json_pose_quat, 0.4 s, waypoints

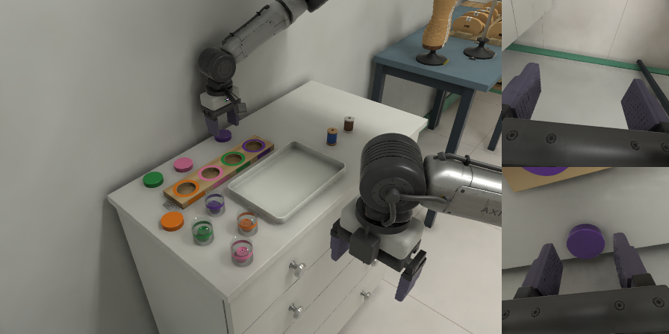R 217 -594 47, 0 0 -100, 100 -3 0, 60. L 448 -16 141, 0 0 -100, 0 100 0, 94. Base. Camera 823 136 618, -55 -57 -61, -69 72 -5
{"right": {"position": [0.217, -0.594, 0.047], "rotation": [0.001, -0.719, -0.695, 0.001], "gripper": 0.060}, "left": {"position": [0.448, -0.016, 0.141], "rotation": [0.000, 0.000, -1.000, 0.000], "gripper": 0.094}, "base": [0.000, 0.000, 0.000]}

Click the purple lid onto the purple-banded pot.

{"right": {"position": [0.216, -0.596, 0.014], "rotation": [0.001, -0.719, -0.695, 0.002]}}
